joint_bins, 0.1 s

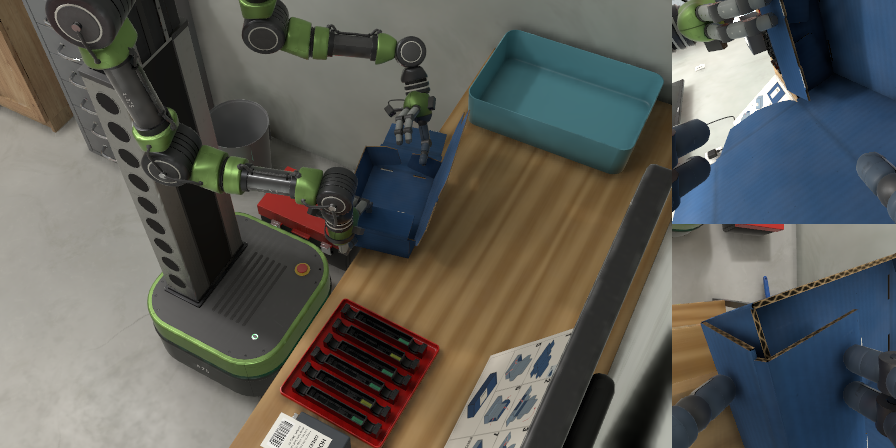R joints -18 3 86 -2 -89 -77, 453 -17 63, -4 61 -79, -6 79 62, 61, tips 0 -36 144, 12 42 147, -12 42 146. L joints 26 -5 89 42 -72 -119, 488 193 134, 36 -91 -22, 33 34 -88, 84, tips 0 51 146, 12 -50 147, -12 -50 147. Torso joints 759. Base. Camera 1010 -932 1522, -33 49 -80, 86 50 -5

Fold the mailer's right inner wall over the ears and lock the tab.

128 128 128 128 128 128 119 128 128 128 128 128 128 128 128 127 129 126 128 129 129 126 171 128 128 128 128 128 128 128 128 128 128 128 128 128
